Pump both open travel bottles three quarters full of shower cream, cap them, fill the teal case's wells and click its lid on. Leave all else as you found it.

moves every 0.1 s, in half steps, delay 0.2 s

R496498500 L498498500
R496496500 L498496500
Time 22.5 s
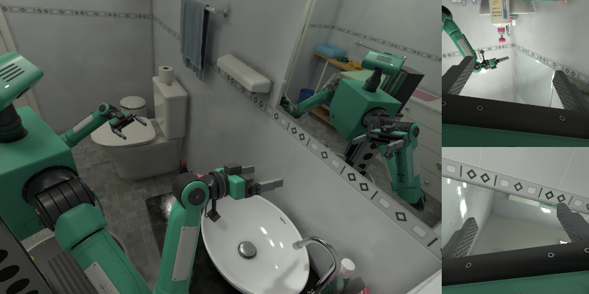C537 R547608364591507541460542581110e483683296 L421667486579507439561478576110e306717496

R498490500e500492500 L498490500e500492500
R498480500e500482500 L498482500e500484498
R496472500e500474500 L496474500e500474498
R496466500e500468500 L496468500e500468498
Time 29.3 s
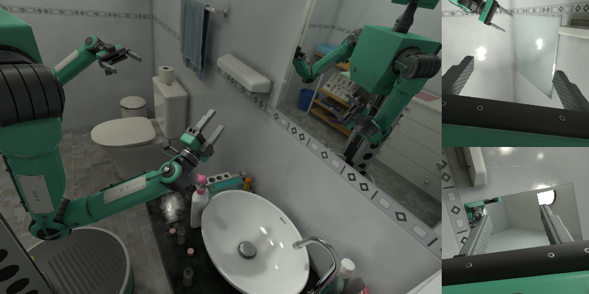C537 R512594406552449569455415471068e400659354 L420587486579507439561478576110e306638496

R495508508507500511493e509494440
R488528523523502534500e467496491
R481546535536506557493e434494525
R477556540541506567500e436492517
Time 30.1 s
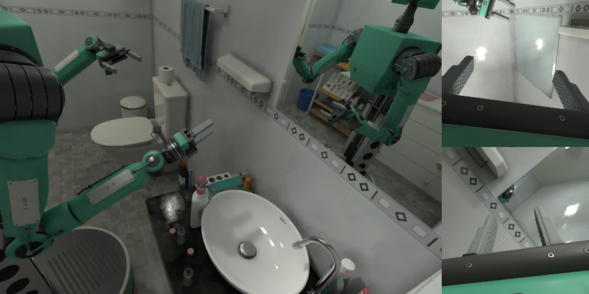C537 R507608416579465551498417445052e392657339 L420587486579507439561478576110e306638496

R459578537524502578500
R451576538520498578500
R443572536516494577500
R433566531514490577500
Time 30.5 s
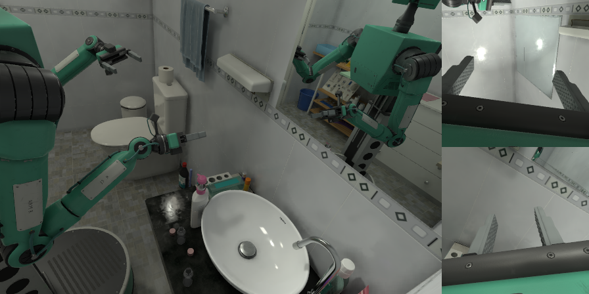C537 R500624424590502544537440429052e393656335 L421587486579507439561478576110e306638496

R422558528512486577500
R406544521508482575500
R405526515505480567500
R421510508502482548500
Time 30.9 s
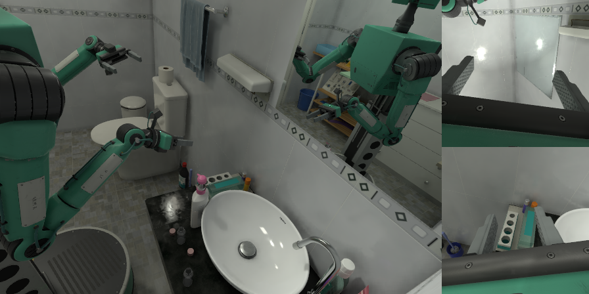C537 R485637431573543553566475429052e392657339 L421587486579507439561478576110e306638496

R450502502502488530500
R476500498501494514500
hold
hold
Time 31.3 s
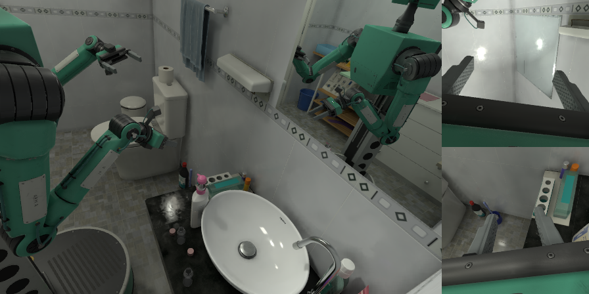C537 R470639433551562560577500436052e391657342 L421587486579507439561478576110e306638496

hold
hold
R502498496
R502498494
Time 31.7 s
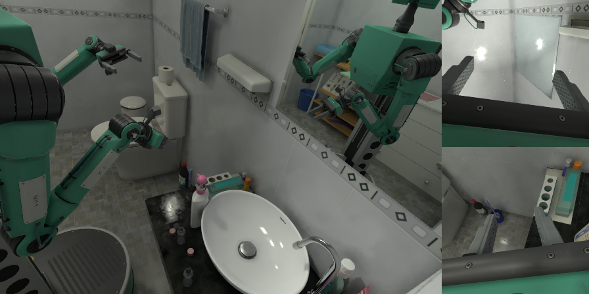C537 R470639433550562560577500436052e391657342 L421587486579507439561478576110e306638496

hold
hold
hold
B500500498
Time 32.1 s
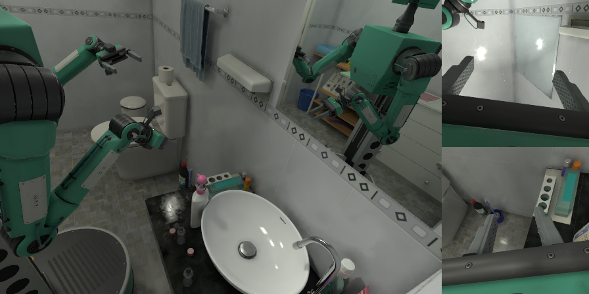C537 R470639432550562560577500436052e392657342 L421587486579507439561478576110e306638496

B501500492
B504499482
B506499470
B508498458
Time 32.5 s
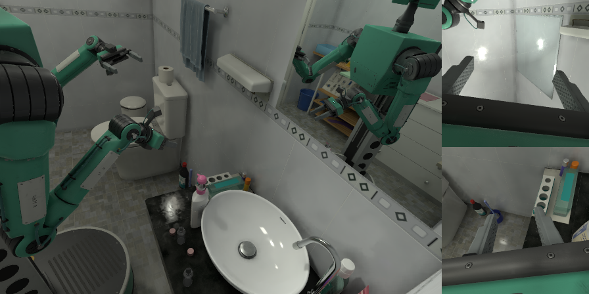C537 R471639431551562560576500435052e391657341 L422587485578507437562478575110e307638496

B509498448
B511497440
B512497433
L500498496 B514497426
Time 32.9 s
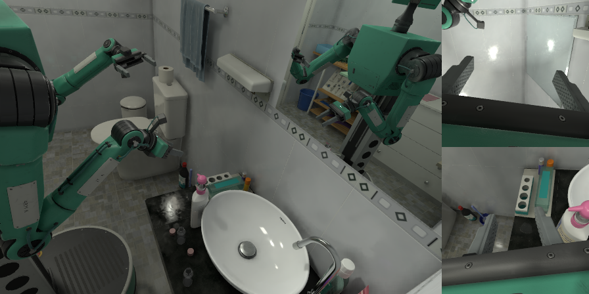C537 R480639418558562553567500426052e389657339 L438588478569507428571478567110e323638503

B515497421
B515496418
B515496418
B515496418
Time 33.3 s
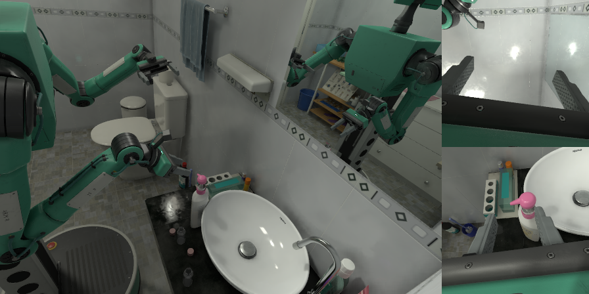C537 R490639393568562539550500413052e385657336 L462588461552507415584478550110e353638510

B515496420
B514496424
B513497429
B511497436
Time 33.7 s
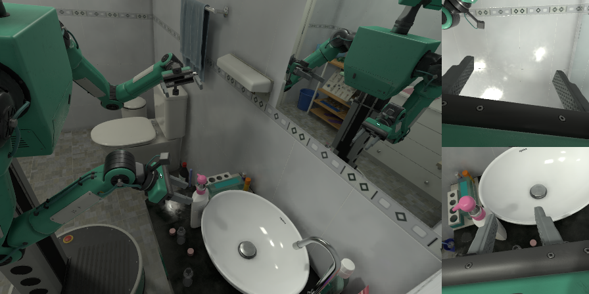C537 R494639365576562522528500404052e379657334 L483587437531507405593478529110e389638510

B510498444
B508498454
B507499464
B504499476
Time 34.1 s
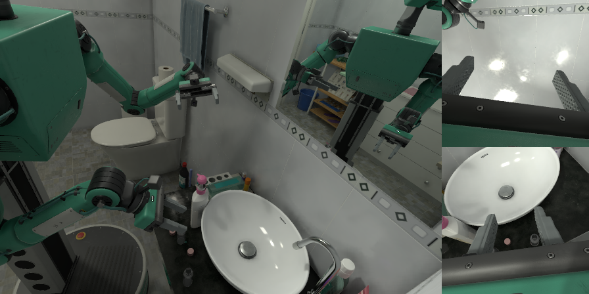C537 R493639343578562508511500401052e374657333 L495587416513507401597478512110e417638504

B502500487
hold
hold
hold
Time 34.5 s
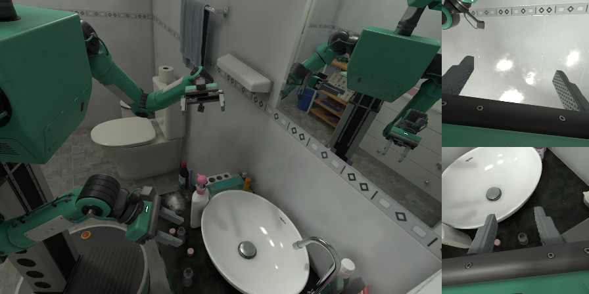C537 R492639335579562503504500400052e372657333 L498587408507507400597478506110e428638500

hold
hold
hold
hold
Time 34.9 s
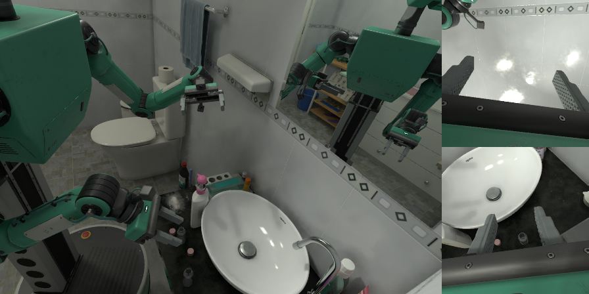C537 R492639335579562503504500400052e372657333 L498587409507507401597478506110e428638500

E503500
E520503
E550507
E585512
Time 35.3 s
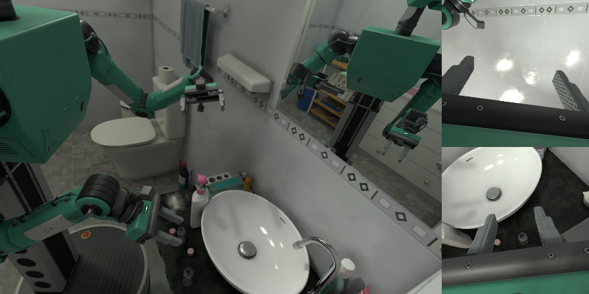C537 R492639336579562503504500400052e372657333 L498587409507507401597478506110e428638500

E615517
E632519
E633520
E618517
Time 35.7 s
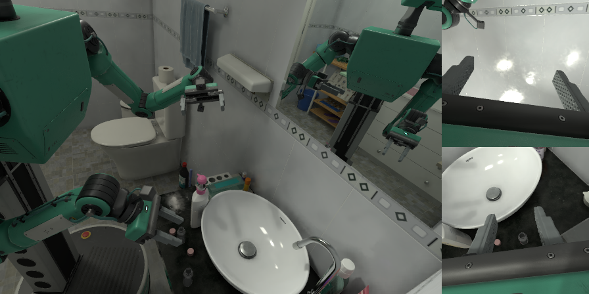C537 R492639336579562503504500400052e372657333 L498587409507507401597478506110e428638500

E587513
hold
hold
hold
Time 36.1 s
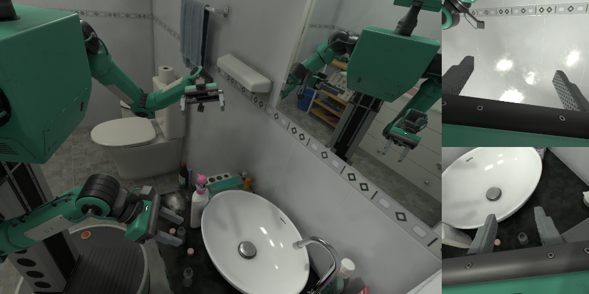C537 R492639336579562503504500400052e372657333 L498587409507507401597478506110e428638500

hold
hold
hold
hold
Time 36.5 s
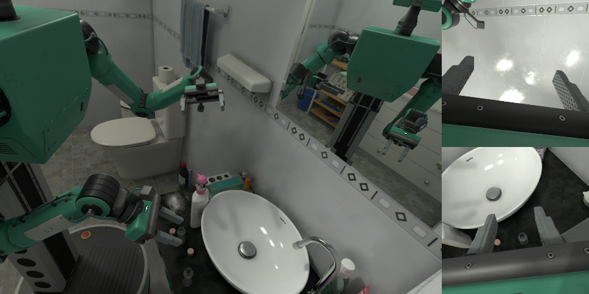C537 R492639336579562503504500400052e372657333 L498587409507507401597478506110e428638500

R495514511500504502500 L502512486511500489500
R491530525500508504500 L505528470525502479497
R485552543499512506500e462486536 L510548453540502464500
R481568556501516508500e459484523 L513564443551504456467
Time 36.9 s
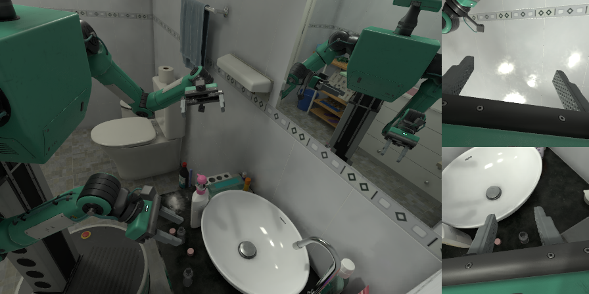C537 R491641337578563502503500400052e371657334 L499589407508511401596473505110e429638500

R478580564501520510500e465488506 L512570445552506454500
R476582566499520510500e478492495 L511566455546510455472
R474582567499520510500e486498496 L505554472542520453500
R472582567501520510500e493498505 L502538486540530452483
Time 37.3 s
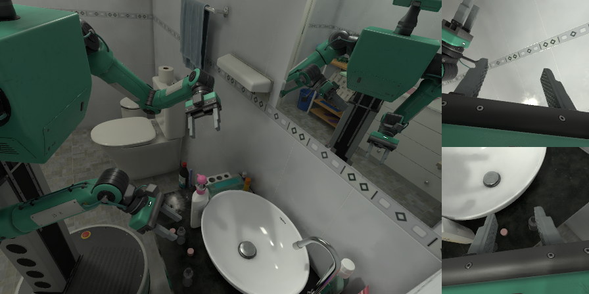C537 R488656349574567492490499400052e363653339 L502603396512540409584447488063e438633500

R472582565501520508500e504500502 L501532494540538450500
R472582565501520508500e508502501 L501534494542542449485
R471582563500516504500e505502505 L500534496542546449500
R473582561e511506491 L500532496542552451487
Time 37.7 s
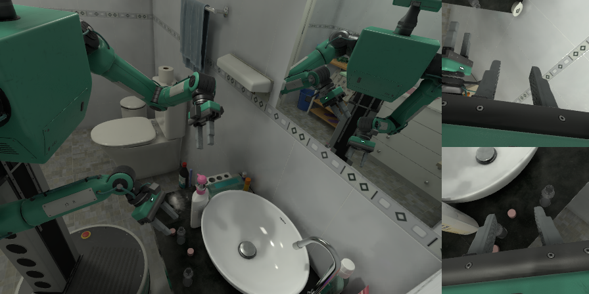C537 R482673363568571481476497403052e361653340 L503611393512560421554430454030e446627500

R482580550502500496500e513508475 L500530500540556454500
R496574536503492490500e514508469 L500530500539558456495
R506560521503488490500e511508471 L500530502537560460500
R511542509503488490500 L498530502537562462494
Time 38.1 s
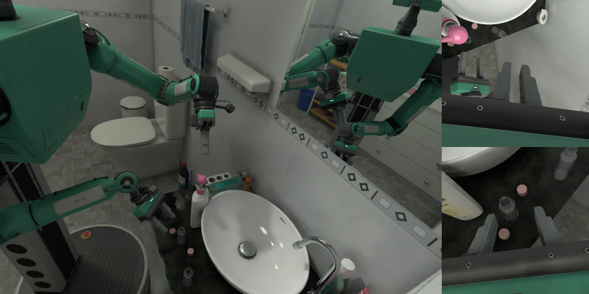C537 R478690375567571478471497404052e363654338 L503619393509577437506437423006e455619499

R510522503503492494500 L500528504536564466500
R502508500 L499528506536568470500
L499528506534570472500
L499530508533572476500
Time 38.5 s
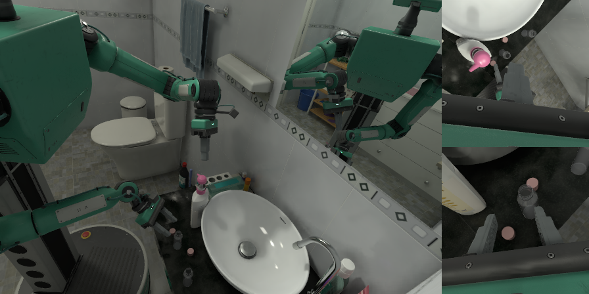C537 R480698377573567484478500402052e365655333 L504625394508589456455463418000e463612497

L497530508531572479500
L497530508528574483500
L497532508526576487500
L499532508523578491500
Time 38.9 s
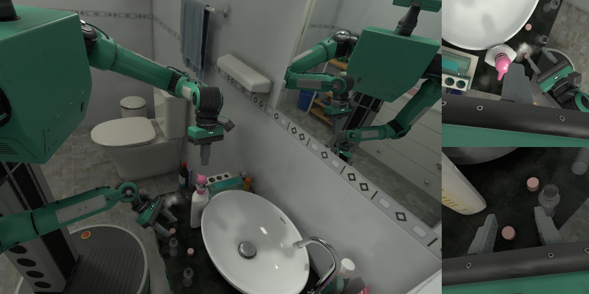C537 R480698377572567484478500402052e365655333 L504632396505596474415490448000e469605495

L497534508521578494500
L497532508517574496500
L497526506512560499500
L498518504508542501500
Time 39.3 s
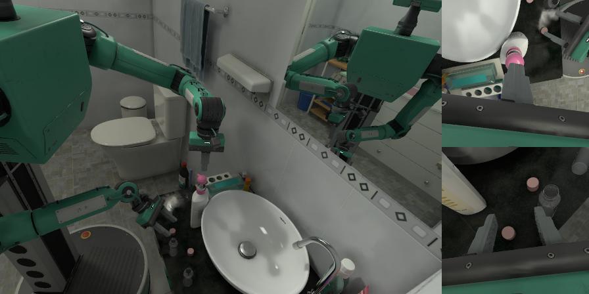C537 R480698377572567484478500402052e365655333 L504639398500599488400500500000e473601492

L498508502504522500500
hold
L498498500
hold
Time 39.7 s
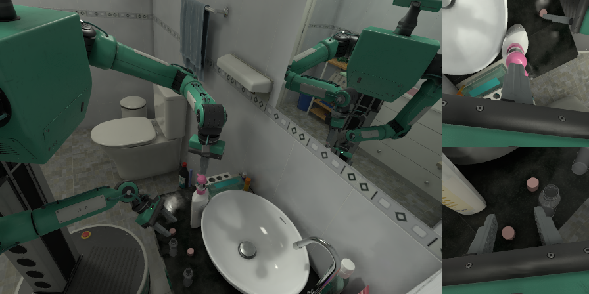C537 R480698377572567484478500402052e365655333 L504643399498600493403500526000e475599490

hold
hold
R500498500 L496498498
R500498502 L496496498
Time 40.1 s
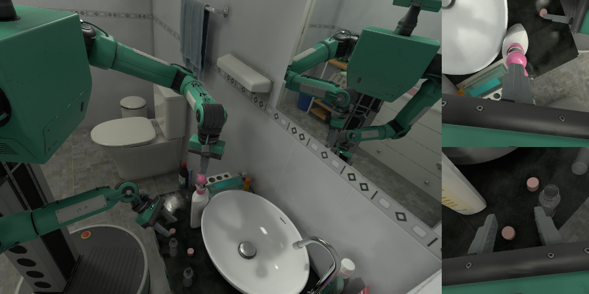C537 R480698377572567484478500402052e365655333 L504643399498600493403500525000e475599490

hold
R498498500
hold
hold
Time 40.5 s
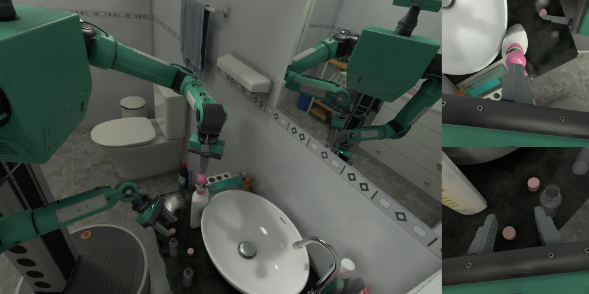C537 R480698377572567484478500402052e365655333 L504643399498600493403500525000e475599490

R483492488500502500500
R471488476500506500500
R464488464502510500500
R471492458502512500500
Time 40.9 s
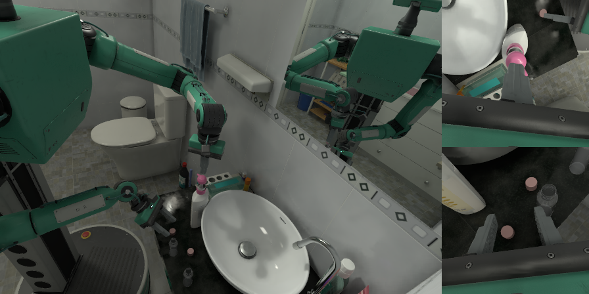C537 R478697376572567483477500403052e364655333 L504643399498600493403500525000e475599490

R487502456500510500500
R505514460
R522526470
R533532480e536514488
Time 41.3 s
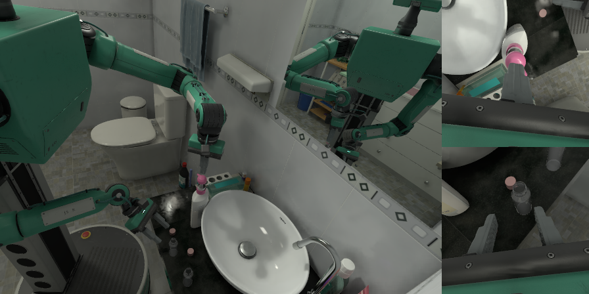C537 R474697368571567478470501405052e357653330 L504642399498600493403500525000e475599490

R538536486e543514493
R538534488e541512497
R531532490e534510500
R525524491e530510500
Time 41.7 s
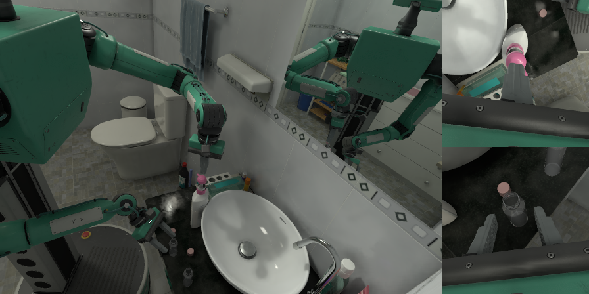C537 R481704364571567478470500405052e363655327 L504642399498600493403500525000e475599490

R515514494
hold
hold
R498498500500500500474
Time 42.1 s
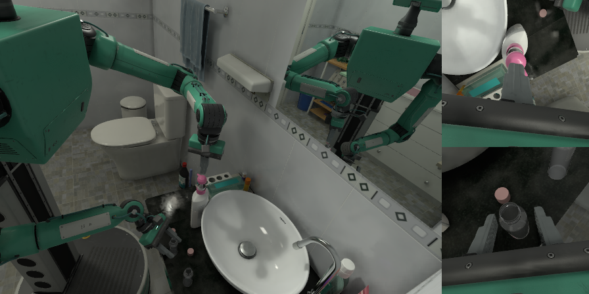C537 R486708362571567478470500405052e368657327 L504643399498600493403500525000e475599490

R498498500
hold
hold
hold
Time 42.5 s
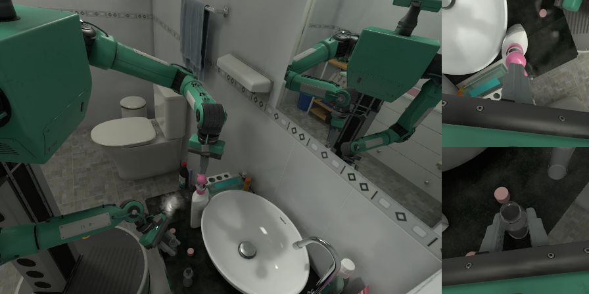C537 R486708362571567478470500405031e369657327 L504643399498600493403500525000e475599490

R498498500500500500494
hold
hold
R498480500
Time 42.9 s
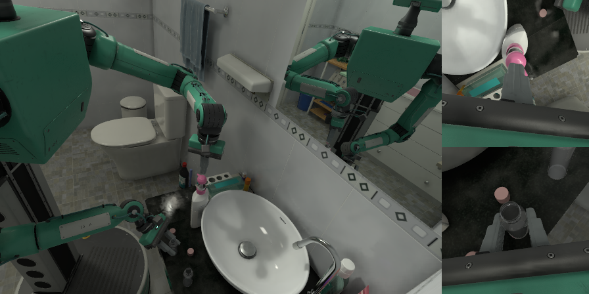C537 R486708362571567478470500405030e368657327 L504643399498600493403500525000e475599490

R498460502
R496444514500498500500
R497436530500496500500
R494436554500486500500
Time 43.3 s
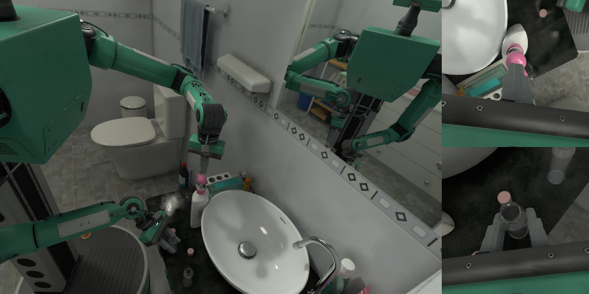C537 R486703363570568478470500405030e368656327 L504643399498600493403500525000e475599490

R491444574500476498500e510502503
R490450587500466498500
R491452596500462500500
R492454602500458500500
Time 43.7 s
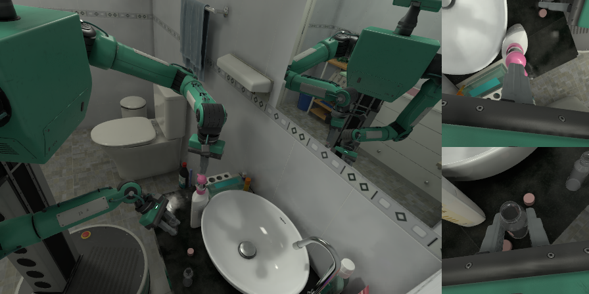C537 R485691375573567487482500402030e368656330 L504642399498600493403500525000e475599490

R496456604500458498500
R502456603500456498500e559512499
R513456596500454500500
R525462577500460500500
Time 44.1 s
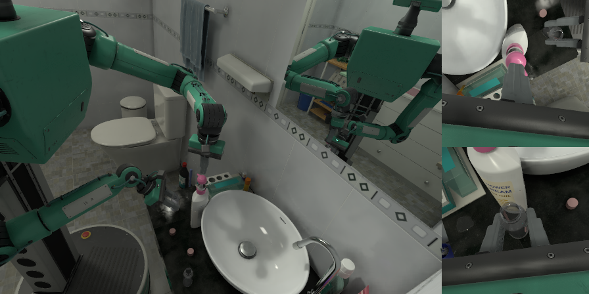C537 R484682396574567508511500401030e373657331 L504643399498600493403500525000e475599490

R535470559502468500500
R538478535502478500500
R534484518500488500500
R519490506500494500500
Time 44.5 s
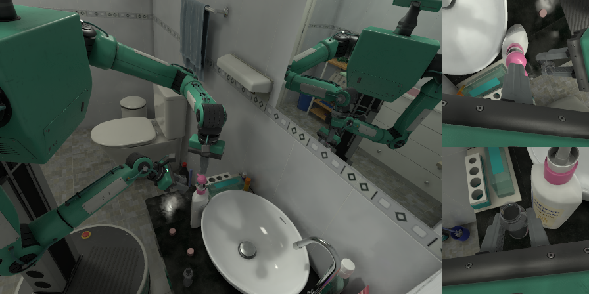C537 R490675412569567527537500407030e388659331 L504643399498600493403500525000e475599490

R508494501
hold
hold
R498498500506502503500 L496512502
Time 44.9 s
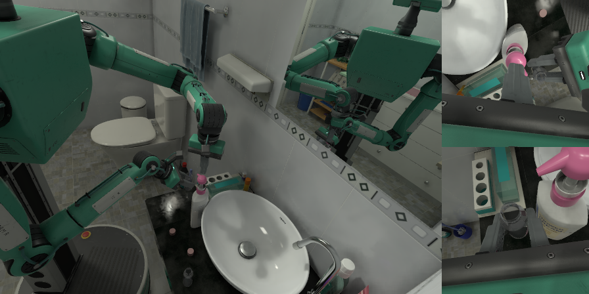C537 R494673413567567530541501409030e395660331 L504642399498600493403500525000e475599490

R500498500511502505500 L496524504
R502498500513500508500 L495528505
R502498500515498510500 L498524504
R502498500517500510500 L498514500
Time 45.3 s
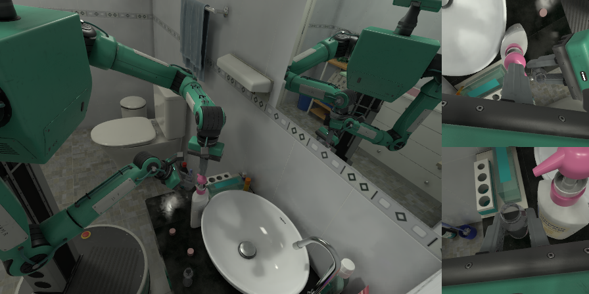C537 R494673413566567533540506408030e395660331 L503646400498600493403500525000e474600490

R504498500517500510500
R502498500517500510500
R502496500517500510500
R502498500517500510500
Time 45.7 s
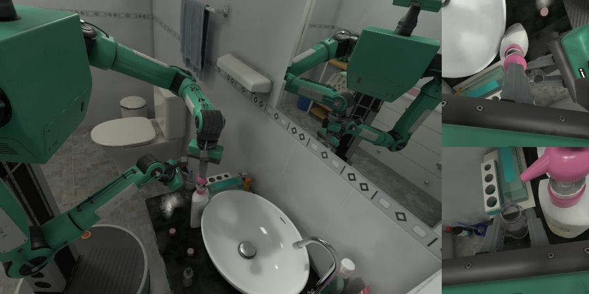C537 R495673414561568541539520410030e396660330 L503649400498600493403500525000e473602491

R504498500515498510500
R504496500515500510500
R506494501515500510500
R506496501513500508500
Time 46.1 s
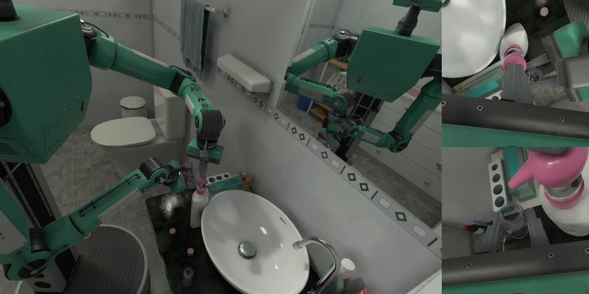C537 R496673414556567549537533413030e397660329 L503648400498600493403500525000e473602491

R508496499511500507500
R508498499509500505500
R506498499507500505500 L498502500
R502498498 L498514500
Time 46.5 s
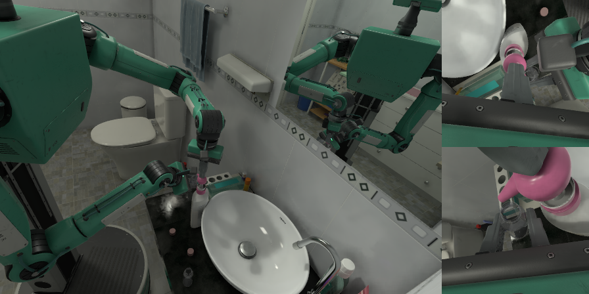C537 R498673414552565555535543417030e399660328 L503648400498600493403500525000e473602491

R500498498502500500500 L498524500
L498530498
L498536500
R500498500 L498536500
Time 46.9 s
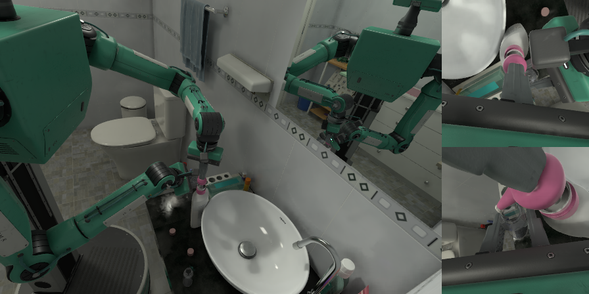C537 R499673414551564557534545418030e400660328 L503651400498600493403500525000e472603491

L498536500
L496530500
L496526502
L498508502
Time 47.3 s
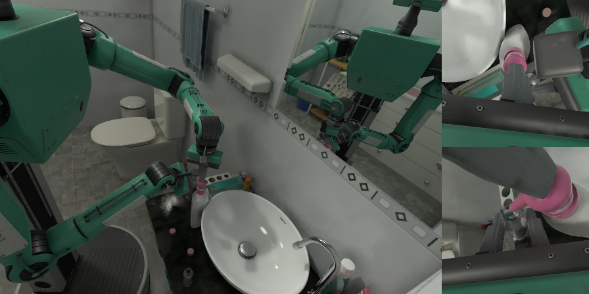C537 R498672414551564557534545418030e400660328 L503654400499600492403501525000e472604491

L498488500
L496474500
L496472500
L498496500
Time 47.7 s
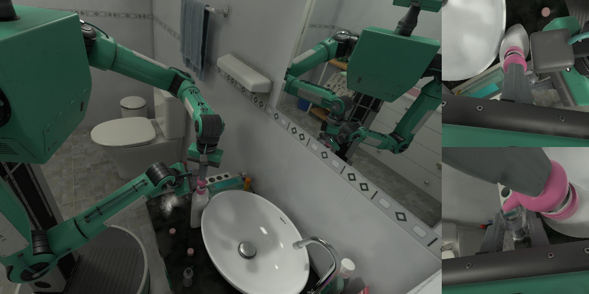C537 R499673414551564557534545418030e400660328 L503651400498600493403500525000e472604491

L498520500
L496530500e496506500
L496534500
L498536500
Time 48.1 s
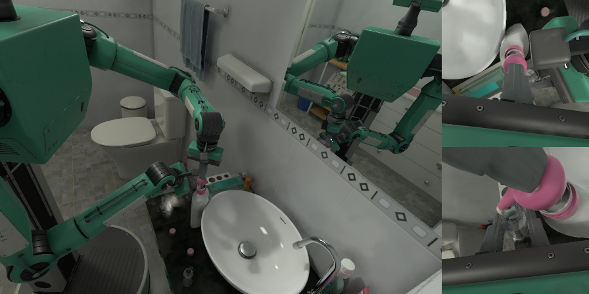C537 R499672414551564557534545418030e400660328 L503651400498600493403500525000e472603491

L496536500
L496530500
L496526500
L496508500
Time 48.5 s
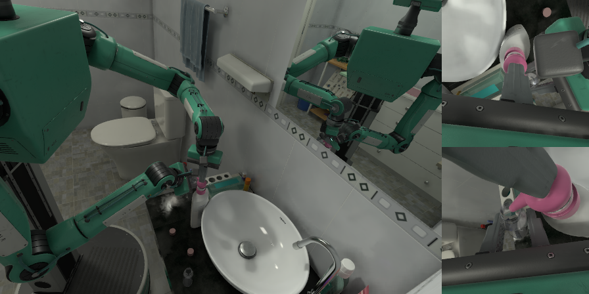C537 R498672414551564557534545418030e400660328 L503654400499600492403501525000e472604491

L496488500
L496472500
L496472500
L496496500
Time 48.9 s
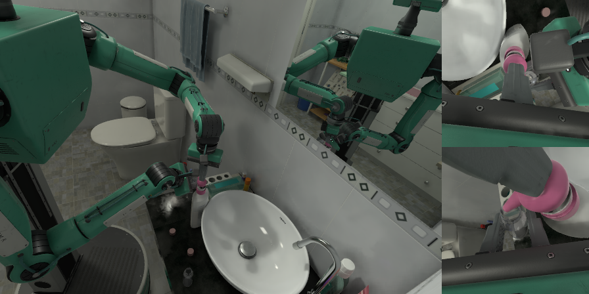C537 R499673414551564557534545418030e400660328 L503651400498600493403500525000e472603491

L498520500
L498530500
L498534500
L498536500
